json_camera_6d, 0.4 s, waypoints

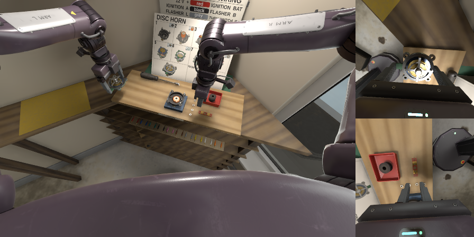R 101 -76 613, 0 50 87, -33 82 -47, 26. L -296 -170 656, 0 50 86, 32 -82 48, 98. Base. Camera 589, 0 -50 -86
{"right": {"position": [0.101, -0.076, 0.613], "rotation": [0.945, 0.286, -0.161, -0.328, 0.817, -0.474], "gripper": 0.026}, "left": {"position": [-0.296, -0.170, 0.656], "rotation": [-0.946, -0.280, 0.164, 0.325, -0.816, 0.477], "gripper": 0.098}, "base": [0.000, 0.000, 0.000]}

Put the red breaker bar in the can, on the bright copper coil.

{"right": {"position": [0.133, -0.048, 0.631], "rotation": [0.944, 0.287, -0.165, -0.331, 0.815, -0.475], "gripper": 0.026}, "left": {"position": [-0.296, -0.170, 0.657], "rotation": [-0.946, -0.280, 0.164, 0.324, -0.819, 0.474], "gripper": 0.093}, "base": [0.000, 0.000, 0.000]}
